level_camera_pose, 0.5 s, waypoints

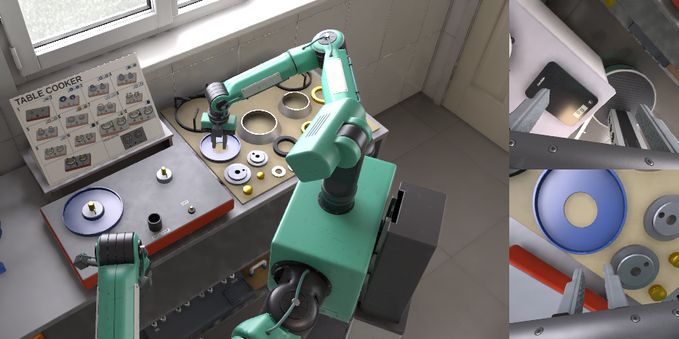R -78 1322 1278, 0 100 -1, 99 0 -11, 24. L -233 1105 576, 0 100 0, 36 0 93, 110. Base. Camera 1428, 2 75 66, 100 -3 0
R481831569500600499599500489024 L442776394500600500536500593110 B500500500

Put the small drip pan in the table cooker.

R498840586500600500599500489024
